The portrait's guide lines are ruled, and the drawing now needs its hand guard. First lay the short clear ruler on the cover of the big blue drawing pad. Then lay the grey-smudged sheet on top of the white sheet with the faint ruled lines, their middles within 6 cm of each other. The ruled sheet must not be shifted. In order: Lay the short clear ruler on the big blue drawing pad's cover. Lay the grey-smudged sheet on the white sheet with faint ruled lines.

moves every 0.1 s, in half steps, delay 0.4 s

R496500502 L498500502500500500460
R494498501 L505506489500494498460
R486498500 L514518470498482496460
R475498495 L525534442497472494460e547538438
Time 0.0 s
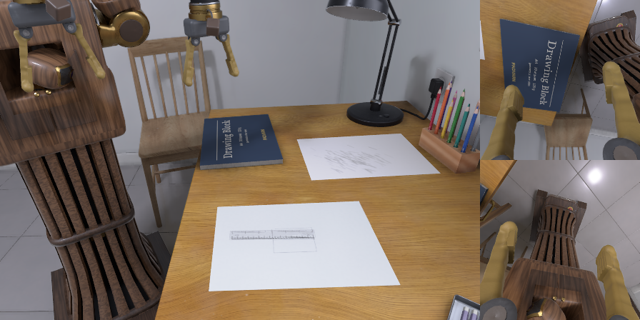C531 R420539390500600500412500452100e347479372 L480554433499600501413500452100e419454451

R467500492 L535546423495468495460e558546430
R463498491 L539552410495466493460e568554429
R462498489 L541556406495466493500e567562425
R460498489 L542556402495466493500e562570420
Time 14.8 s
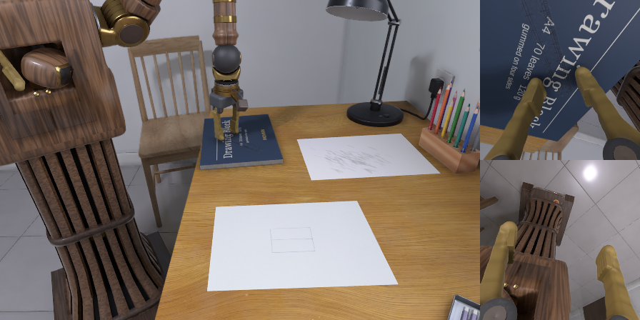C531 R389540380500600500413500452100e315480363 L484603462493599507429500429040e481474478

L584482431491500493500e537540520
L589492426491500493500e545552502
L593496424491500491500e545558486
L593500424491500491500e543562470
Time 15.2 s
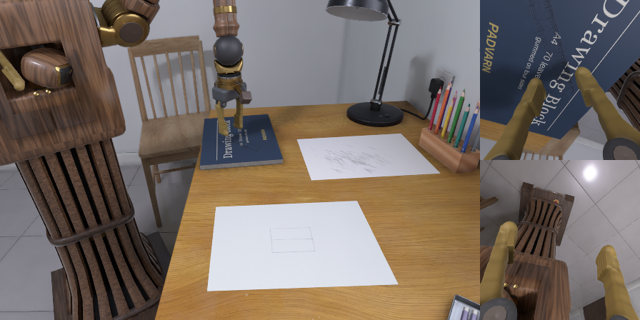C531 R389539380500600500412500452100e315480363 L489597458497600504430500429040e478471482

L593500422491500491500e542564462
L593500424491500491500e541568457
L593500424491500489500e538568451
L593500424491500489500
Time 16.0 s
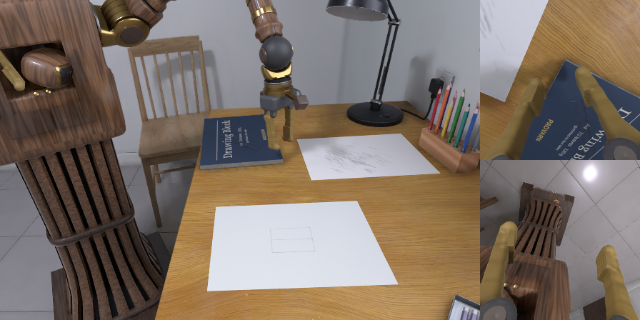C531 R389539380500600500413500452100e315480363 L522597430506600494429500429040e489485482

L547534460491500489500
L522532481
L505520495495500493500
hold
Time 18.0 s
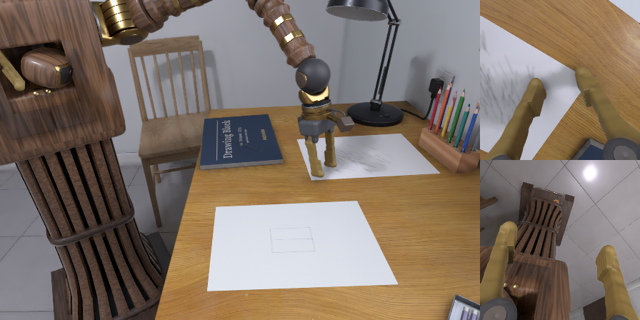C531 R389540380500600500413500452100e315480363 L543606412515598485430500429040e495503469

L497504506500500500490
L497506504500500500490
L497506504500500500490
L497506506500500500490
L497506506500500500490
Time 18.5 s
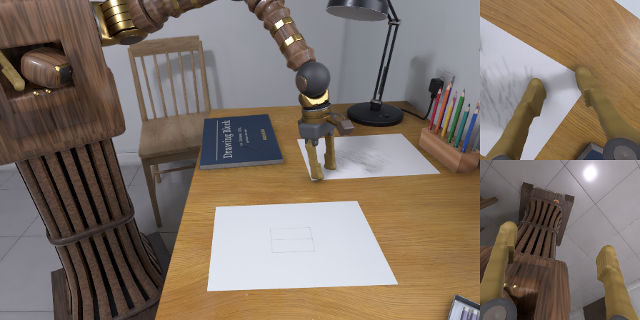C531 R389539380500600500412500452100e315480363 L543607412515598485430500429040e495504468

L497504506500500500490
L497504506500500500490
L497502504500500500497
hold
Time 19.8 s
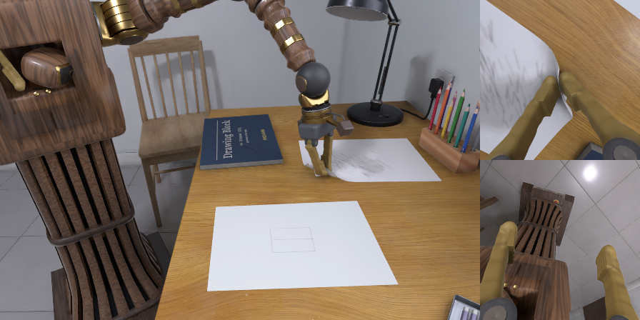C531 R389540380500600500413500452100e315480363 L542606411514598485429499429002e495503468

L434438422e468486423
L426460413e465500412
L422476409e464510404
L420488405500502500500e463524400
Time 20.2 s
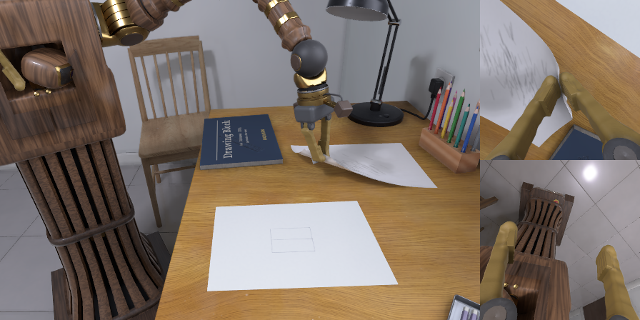C531 R389539380500600500413500452100e315480363 L538593406514598485430499429001e492495468

L422492405e461530398
L419496403e459540400
L422496405e457546401
L420498405e455552403
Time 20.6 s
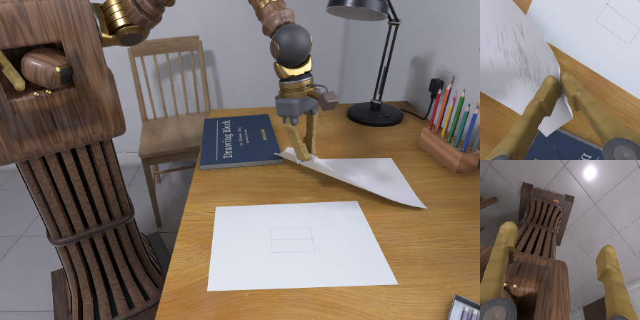C531 R389540380500600500412500452100e315480363 L526585391514598485430500429001e485489458

L420498405e452558405
L420504407e450570406
L422514409e448584406
L427534416
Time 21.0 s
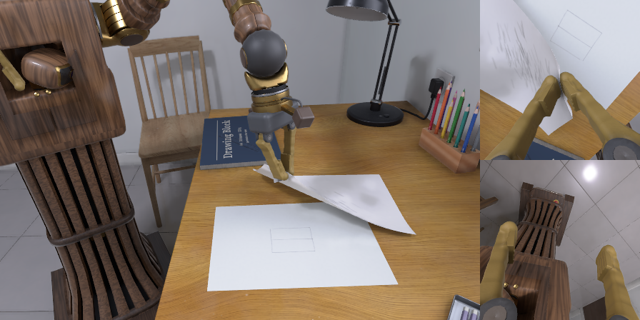C531 R389540380500600500412500452100e315480363 L513584373514598486429500430001e478490445

L434556428
L452578452500502498500
L471586475
L487576494
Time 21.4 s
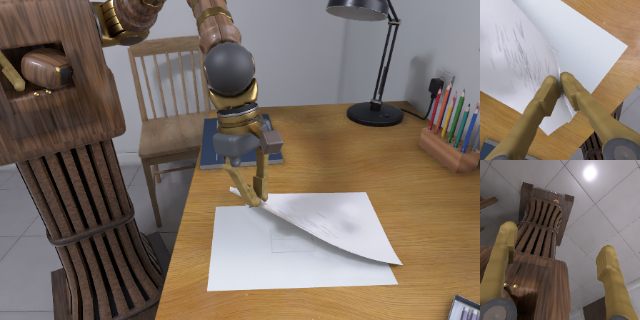C531 R389540380500600500412500452100e315480363 L500585356514598486429500430001e469495432

L494556503
L497532506
L497512508
hold
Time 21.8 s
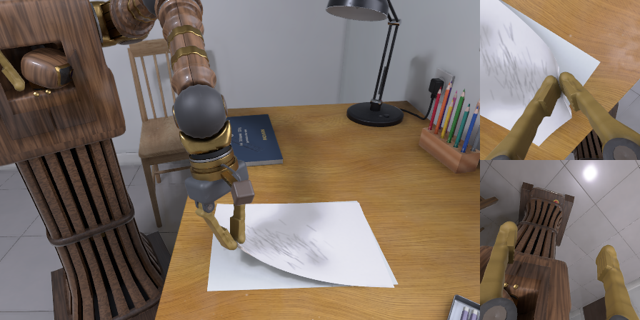C531 R389540380500600500412500452100e315480363 L491597345514598486429501430001e462507421

hold
hold
hold
L495496509500500500540
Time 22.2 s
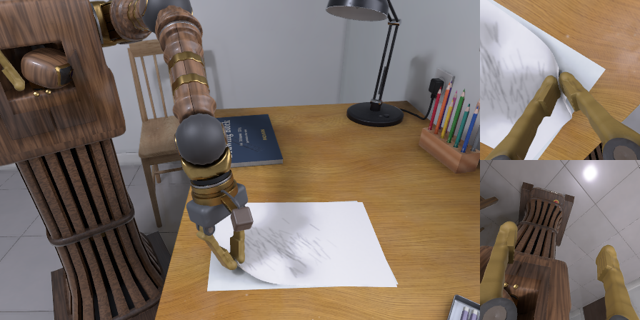C531 R389540380500600500413500452100e315480363 L490605344515598486428501430001e462513419

L495496509500500500540
L495496507500500500540
L497496506498500500538
hold
hold
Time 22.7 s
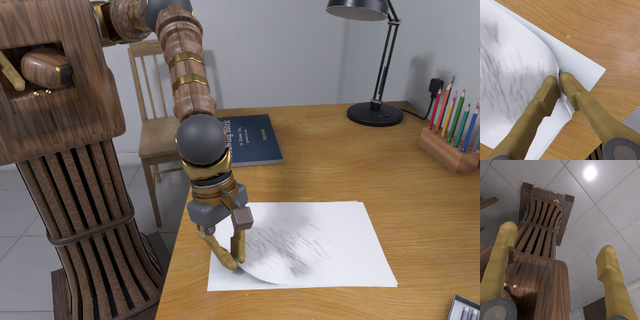C531 R389540380500600500412500452100e315480363 L491605344514598486429500430005e462513420

L495492509
L495474509
L497448506
L497412506
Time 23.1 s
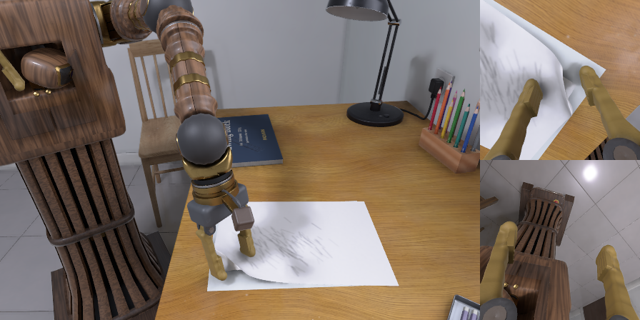C531 R389540380500600500412500452100e315480363 L491605344514598485429500430050e462513420

L497388506
L495386507
L495404507
L497440506
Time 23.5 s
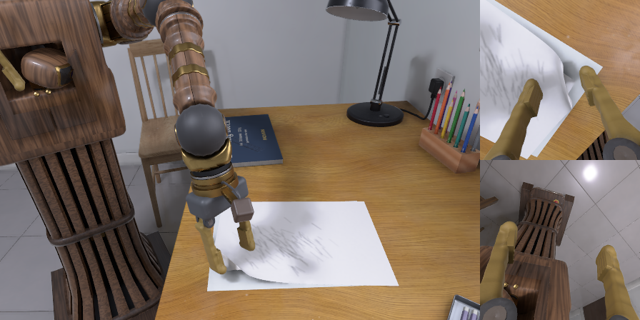C531 R389540380500600500412500452100e315480363 L491600344514598485429500430050e462510420

L499470506
hold
hold
hold
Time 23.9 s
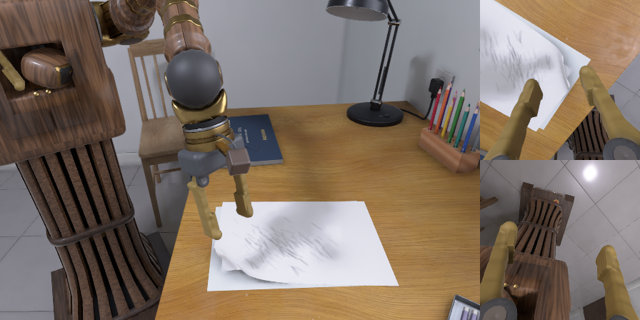C531 R389540380500600500412500452100e315480363 L490582344514598485428500430050e462499424

hold
hold
hold
hold
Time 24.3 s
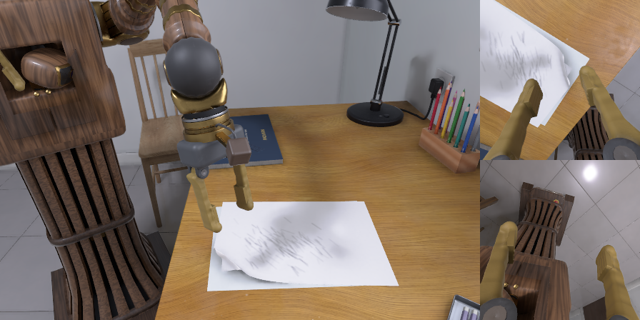C531 R389540380500600500413500452100e315480363 L491580344514598485429500430050e461497424

hold
hold
hold
hold
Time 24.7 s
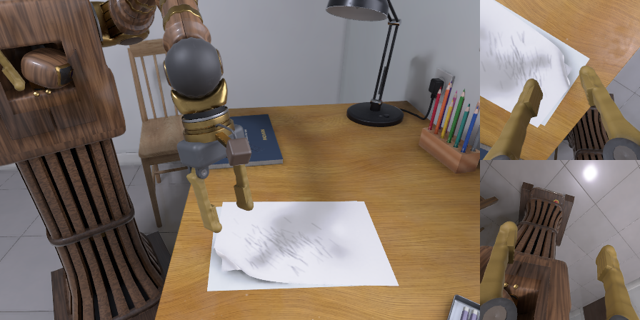C531 R389540380500600500413500452100e315480363 L491580344514598485429500430050e461497424

hold
hold
hold
hold
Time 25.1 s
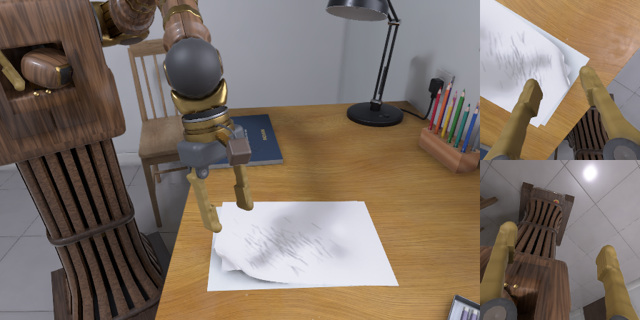C531 R389540380500600500413500452100e315480363 L491580344514598485429500430050e461497424

done
